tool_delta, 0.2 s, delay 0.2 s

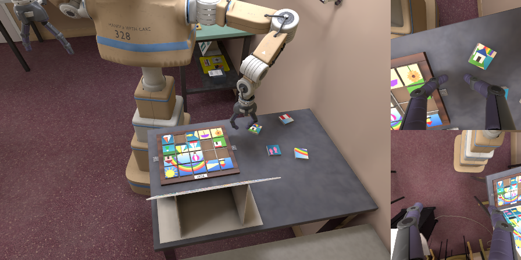R -484 426 731, 0 100 0, 99 0 -14, 126, tips 0 -74 146, 0 74 147. L 196 803 721, 3 100 0, 100 -3 -1, 30, tips 0 24 146, 0 -23 147. Base. Camera 860, -1 75 66, 100 1 0

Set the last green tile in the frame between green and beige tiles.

R500500500 L502506501500500489535t500519500i500481500 B500500500
